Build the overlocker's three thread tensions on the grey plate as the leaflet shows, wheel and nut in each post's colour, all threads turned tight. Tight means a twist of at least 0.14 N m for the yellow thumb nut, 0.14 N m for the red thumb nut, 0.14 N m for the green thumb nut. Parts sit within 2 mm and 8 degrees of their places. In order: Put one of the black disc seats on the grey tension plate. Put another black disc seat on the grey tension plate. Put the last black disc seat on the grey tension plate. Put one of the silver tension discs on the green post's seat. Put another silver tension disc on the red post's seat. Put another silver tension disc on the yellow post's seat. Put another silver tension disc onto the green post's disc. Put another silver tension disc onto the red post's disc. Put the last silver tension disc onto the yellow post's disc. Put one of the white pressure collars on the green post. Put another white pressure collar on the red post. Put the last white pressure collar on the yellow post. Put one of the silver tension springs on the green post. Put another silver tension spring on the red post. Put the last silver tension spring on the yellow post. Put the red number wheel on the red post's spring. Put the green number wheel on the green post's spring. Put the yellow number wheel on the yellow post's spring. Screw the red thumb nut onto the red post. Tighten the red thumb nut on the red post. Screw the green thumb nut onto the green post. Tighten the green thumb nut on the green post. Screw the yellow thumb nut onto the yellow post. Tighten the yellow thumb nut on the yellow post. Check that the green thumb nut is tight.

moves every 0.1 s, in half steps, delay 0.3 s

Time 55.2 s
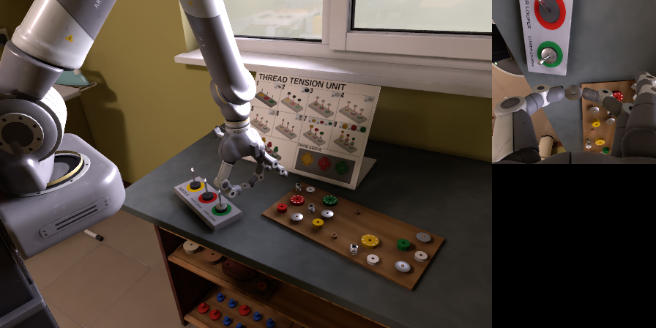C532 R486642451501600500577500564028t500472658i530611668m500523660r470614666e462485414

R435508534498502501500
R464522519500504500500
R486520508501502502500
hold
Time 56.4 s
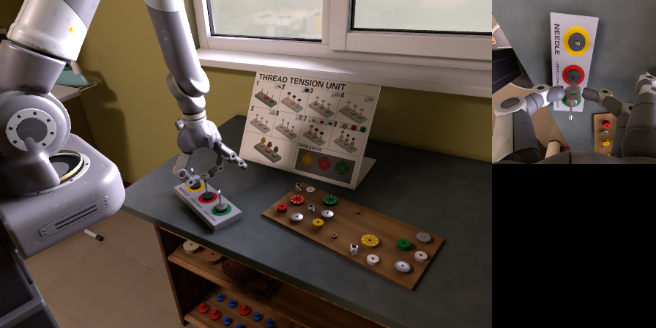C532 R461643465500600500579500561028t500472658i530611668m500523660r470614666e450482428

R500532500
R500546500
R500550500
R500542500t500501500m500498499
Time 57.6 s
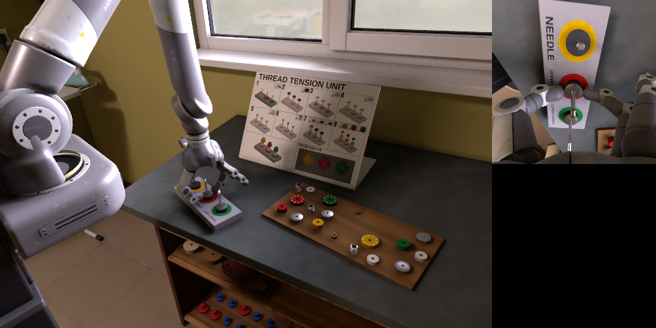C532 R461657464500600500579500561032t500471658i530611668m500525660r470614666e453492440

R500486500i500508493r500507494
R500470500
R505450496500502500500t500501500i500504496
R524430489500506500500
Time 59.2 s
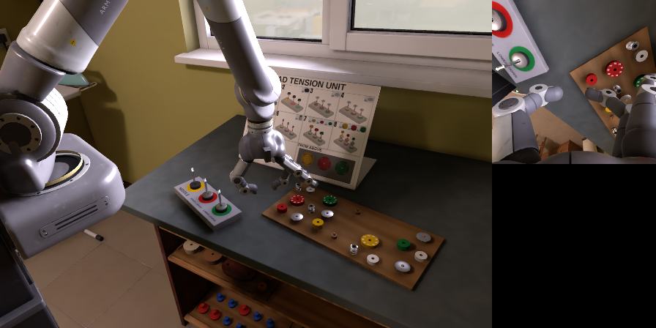C532 R505644445499600500598501518036t500469658i530620661m500529660r470624657e470490410

R521546492500518497500
R503526498
hold
R500500500
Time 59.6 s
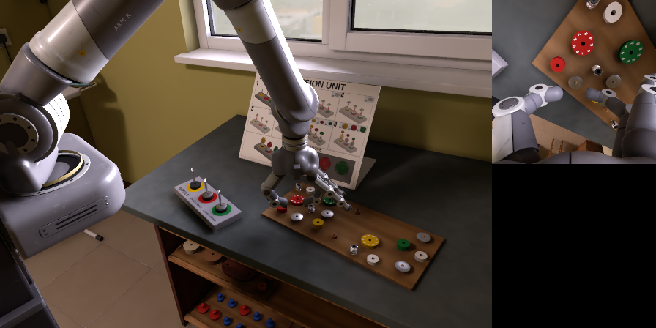C532 R521653438499600500600501496036t500469658i530620661m500529660r470624657e480500408

hold
R498502501
R498508501500498500500
R500516500500496500500
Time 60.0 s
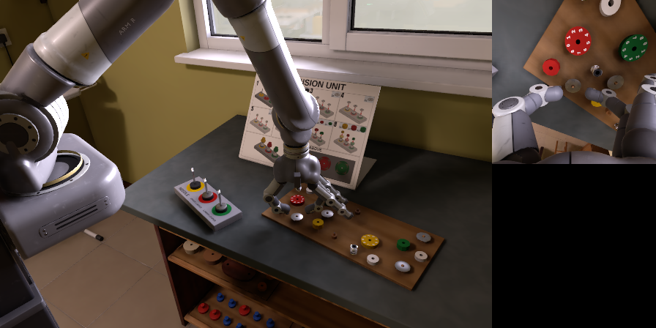C532 R522656438500600500600500492036t500469658i530620661m500529660r470624657e481502409

R500522500500494500500
R499524498
R500518500500498500500
R500510500
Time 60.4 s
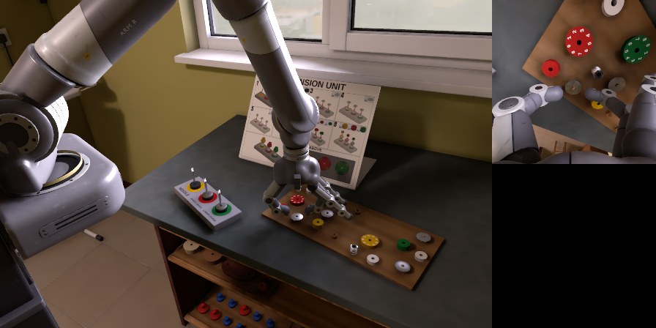C532 R522658438500600500600500493036t500469658i530620661m500529660r470624657e482503410

R500506500
R500502500i500502498
Ri500503497
Rt500504500i500505496m500496500
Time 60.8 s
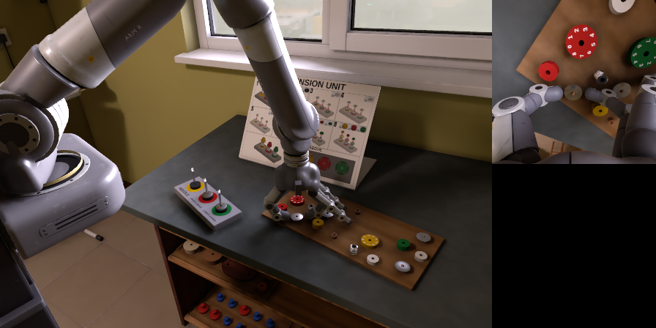C532 R522662438500600500600500496036t500469658i530620661m500529660r470624657e483506411

Rt500505500m500495500
hold
Rt500503500i500503497m500495500
Rt500499500m500499500
Rt500499499i500499501m500498499r500498502
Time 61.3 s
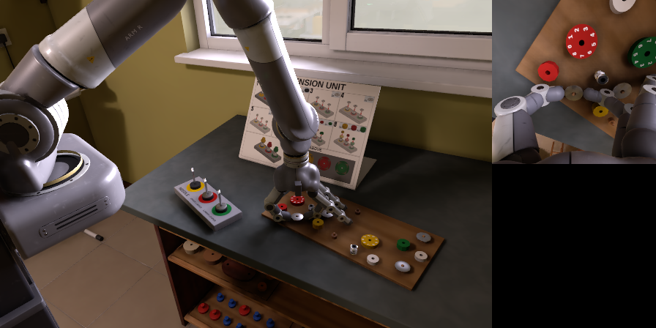C532 R522663438500600500600500495030t500472658i530622659m500525660r470624657e483506411

Ri500498502r500495504
Rt500502499i500497502m500497499r500494505
Ri500496503
Rr500494505
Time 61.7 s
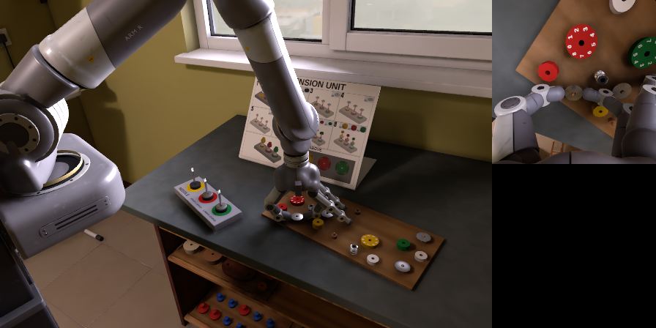C532 R522663438500600500600500495029t500472657i530621660m500524660r470624658e483506411

Ri500494505r500494505
Ri500494505r500495504
R500500500t500502500i500495504r500498502
R498498501i500499501
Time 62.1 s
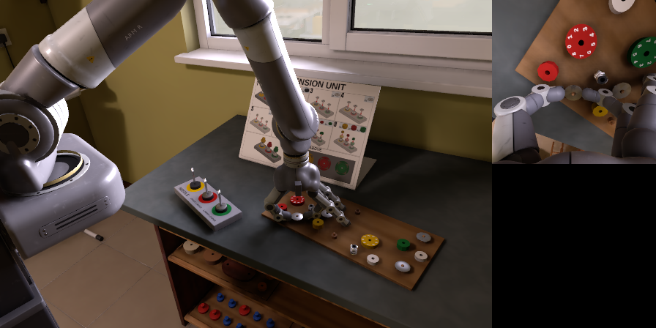C532 R522662438501600500600499495027t500473657i530619662m500523660r470619662e483506411

R498496501
R500492500m500498500
R500488500
R498482501m500497499
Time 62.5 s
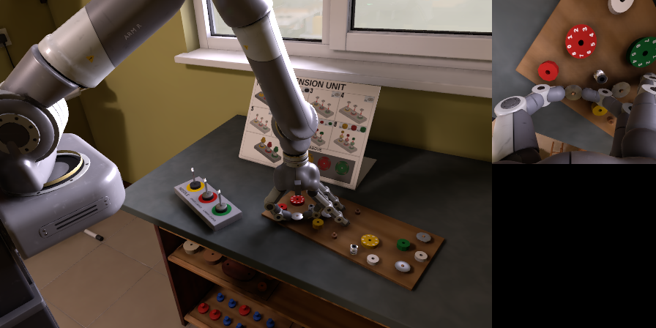C532 R522662438501600500600499495027t500473658i530617664m500523659r470617664e483506411

R492462503500494500500t500502499
R480444510500488500500
R447446530500484500500
R416460548498478501500
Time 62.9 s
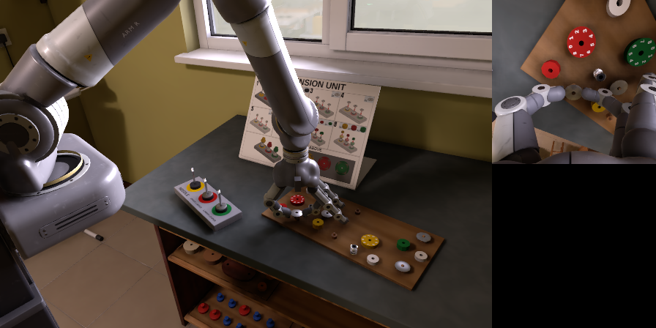C532 R521659438500600500600500496026t500473658i530617664m500523660r470615665e482504410

R401472558498476501500
R396478558500476500500e453468533
R396480558500476500500
R397480560500476503500
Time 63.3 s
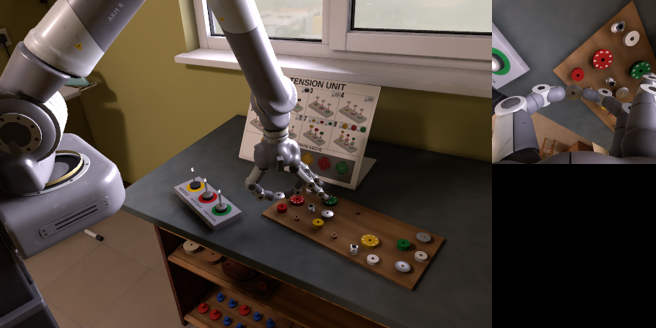C532 R508648446500600500599500510026t500473657i530617664m500523660r470615665e473494412

R397482560500474503500
R396482558500476500500
R396480558500476500500
R396480558500476503500
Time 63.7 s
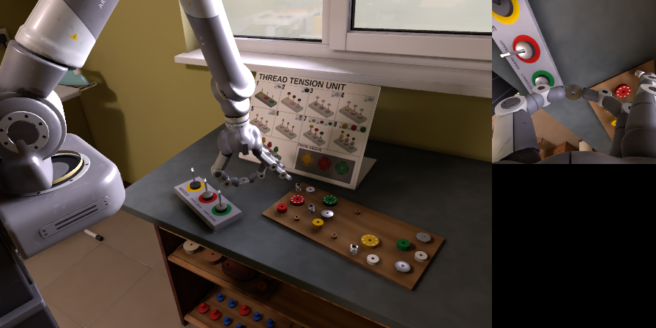C532 R485644459500600500596500529026t500473657i530617664m500523660r470615665e462487420

R399484559500476503500
R407490553500476500500
R432506539500480500500e480506530
R460524523501486502500
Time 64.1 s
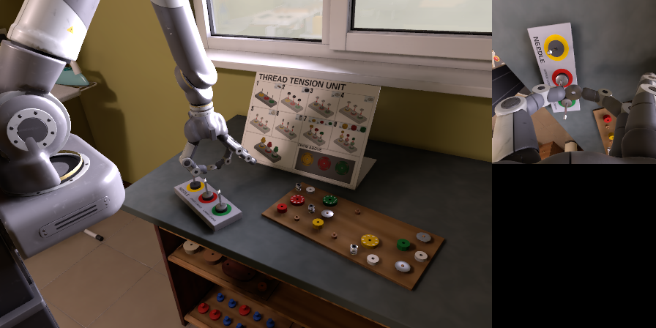C532 R463639472500600500589500546026t500473657i530617664m500523660r470615665e450483429

R486522508
hold
R500498500
hold
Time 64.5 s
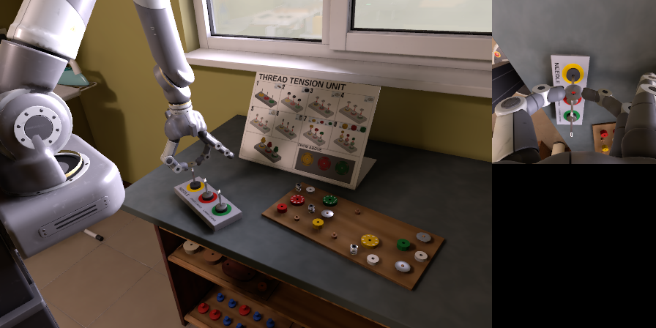C532 R450642480500600500582500557026t500473657i530617664m500523660r470615665e444483436

hold
R500500500
R500502500
R500504497
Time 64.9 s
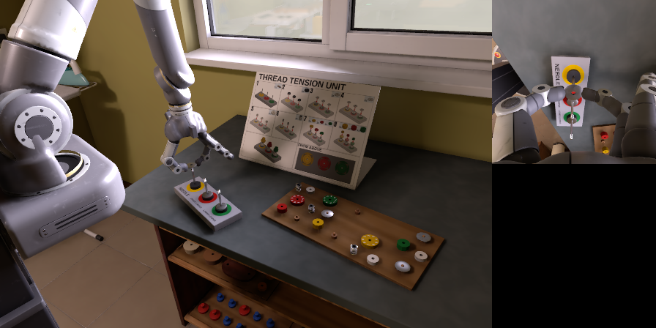C532 R450642480500600500582500557026t500473657i530617664m500523660r470615665e444484437

R500508497
R500508500
R500510500
R500512500
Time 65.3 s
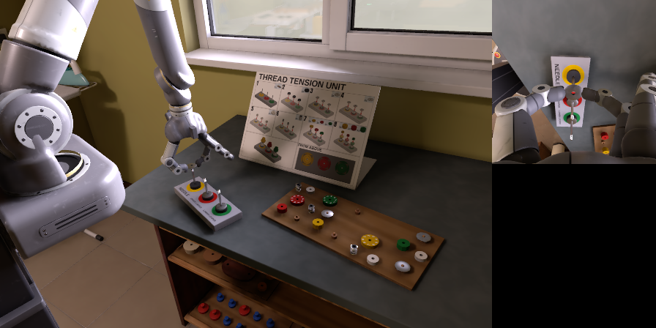C532 R450643480500600500582500557026t500473657i530617664m500523660r470615665e445484437

R500522500
R500540500
R500550500
R500548500
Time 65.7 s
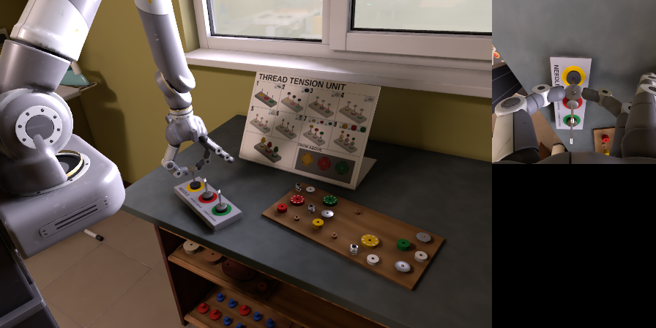C532 R450645480500600500582500557026t500473657i530617664m500523660r470615665e445486439

R500534500t500501500m500498500r500501499
R500516500t500501500m500499500r500501500
Rt500498500m500502500
Rt500497500m500503500r500501499
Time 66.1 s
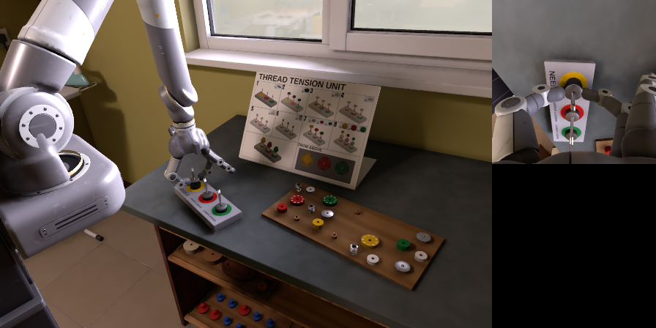C532 R450656480500600500582500557026t500473657i530617664m500523660r470615665e446492446

Rt500495500m500504499
Rt500497500i500502498m500505500r500503498
Ri500505496r500506495
Ri500505495r500507494
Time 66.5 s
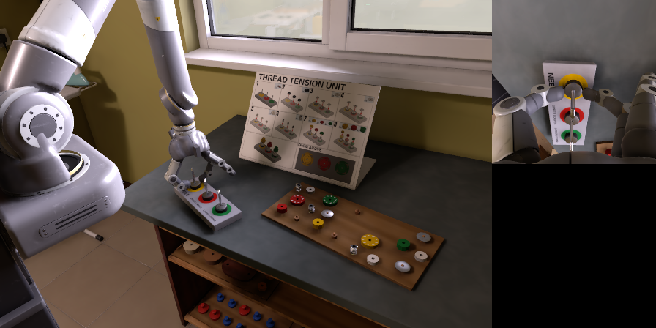C532 R450657480500600500582500557030t500471658i530617664m500525660r470615665e446494448

Ri500505496r500505495
R500494500i500505496r500505496
R502478499t500499500m500501500
R502456499i500505496r500505496
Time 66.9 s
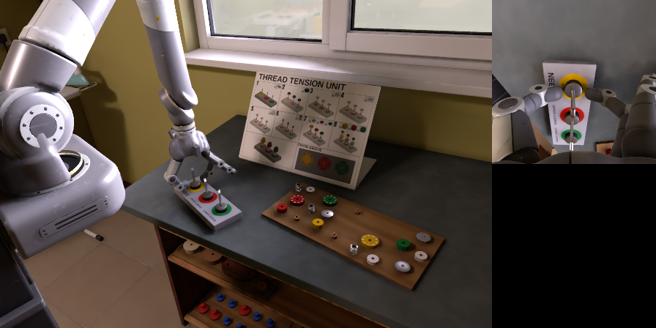C532 R450657480500600500582500557037t500469658i530619662m500529660r470619662e446494448

R515436494r500505496
R541422481500504500500r500503497
R569436468498508501500
R593474460498512501500r500502498
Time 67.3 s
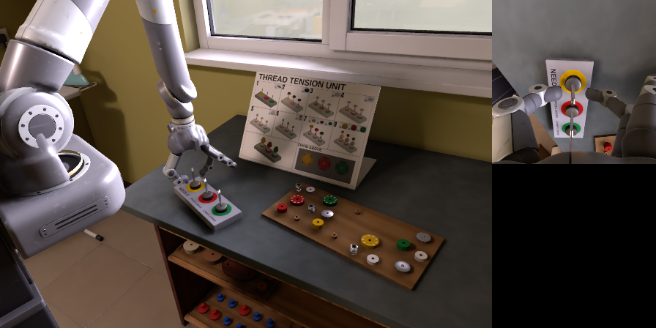C532 R450650480500600500582500557038t500469657i530623659m500529660r470623659e446490444

R607504456498514501500
R611514454500514500500
R611514451500514500500
R608516451500516500500e558526461
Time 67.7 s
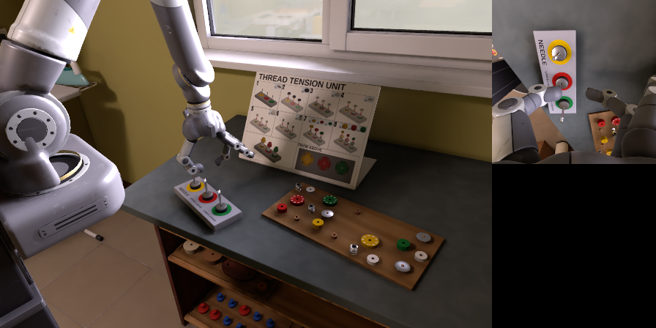C532 R466640472500600500586500551038t500468657i530624657m500530660r470622659e450483429

R609518452500516500500e555528461
R609516452499514498500e552530463
R608514454500514497500e548532464
R608516454500514497500
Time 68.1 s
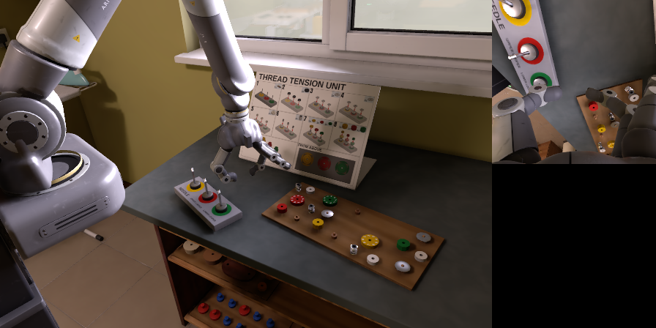C532 R491643462499600500591501541038t500468657i530624657m500530660r470623659e463488421

R608516454500514500500
R609516455500514500500
R608518454500514497500
R602520456500514497500
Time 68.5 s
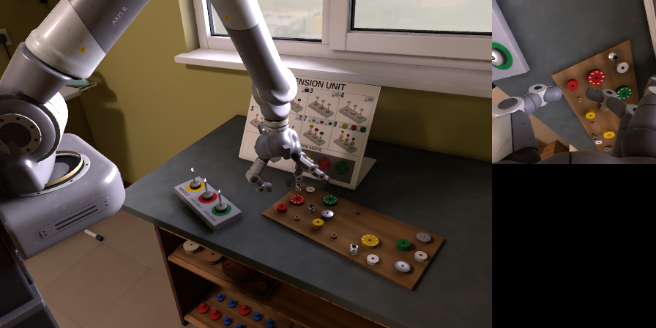C532 R514647451500600500595500531038t500468657i530624657m500530660r470623659e474495412

R582528466500512497500
R550538477499510498500
R521534492499506498500
R504516499
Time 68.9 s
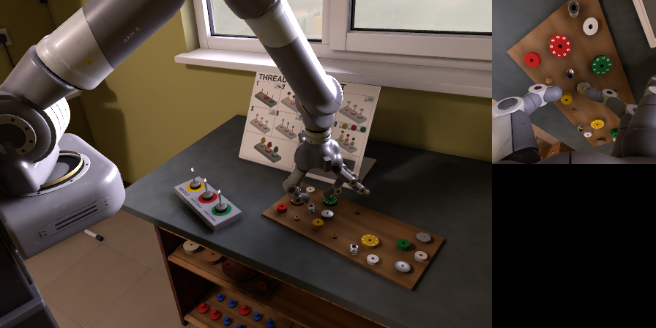C532 R537651441500600500598500521038t500468657i530625657m500530660r470623659e484505406

hold
hold
hold
R500508500
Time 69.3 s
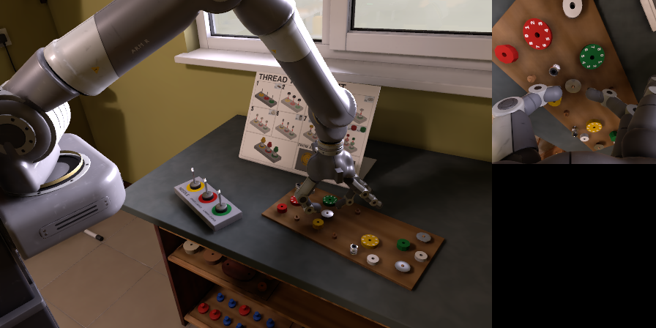C532 R542657439500600500599500517038t500468657i530625657m500530660r470623659e488512405

R500518500
R500524500
R500522500
R498518501
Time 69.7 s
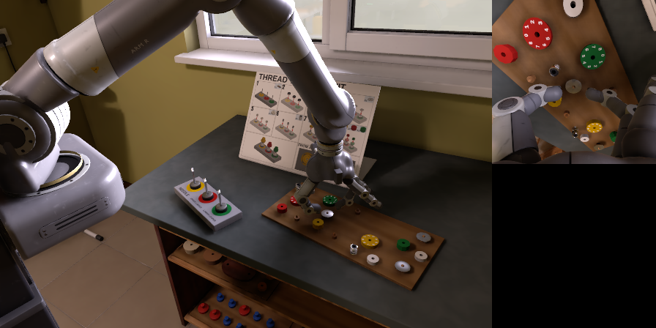C532 R542658439500600500598500517038t500468657i530625657m500530660r470623659e488512406

R498512501
hold
hold
Rt500504500m500496500r500502498
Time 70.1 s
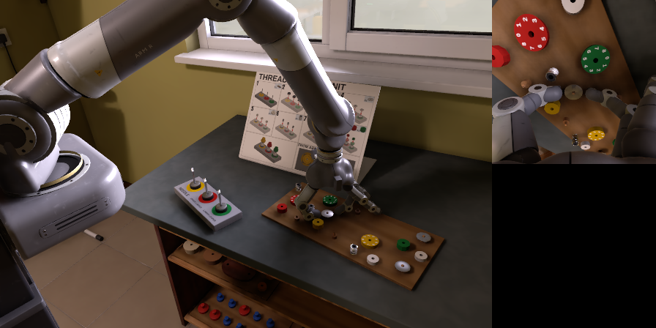C532 R542662439500600499598500517038t500468657i530625657m500530660r470623659e490515407

Rt500505500
Rm500496500
Rt500503500m500496500
Rt500503501m500496501
Rm500496500
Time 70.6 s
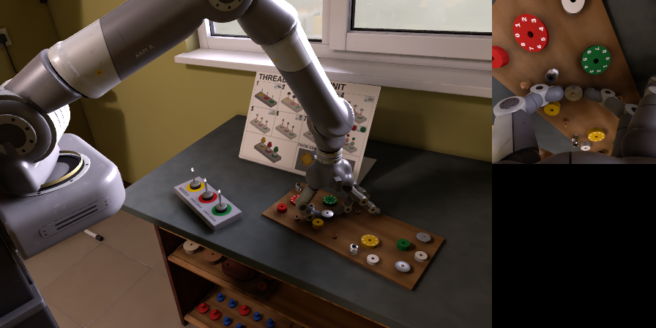C532 R542663439500600500598500517032t500471657i530625657m500526660r470622659e490516407

Rt500499500m500499500
Rt500499499i500496503m500498499r500499500
Rt500501499i500494505m500496499r500498502
Ri500493506m500497499r500497502
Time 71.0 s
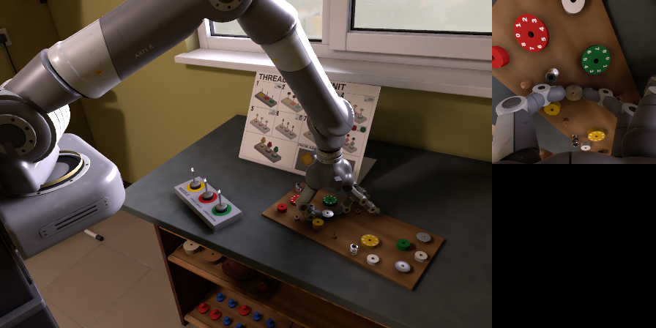C532 R542662439500600500598500517027t500473658i530625657m500524660r470622659e490516407

Ri500492506r500498501
Rt500503499i500493505r500498501
R500502500501500502500r500499501
Ri500496502m500497499
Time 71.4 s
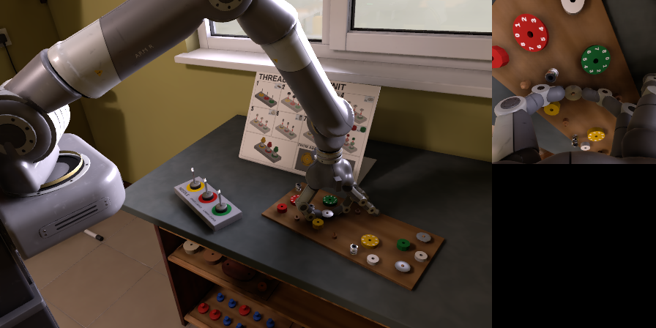C532 R542662439501600500598499517027t500473658i530618662m500523660r470618662e490516407

hold
hold
R499500498
R499496498
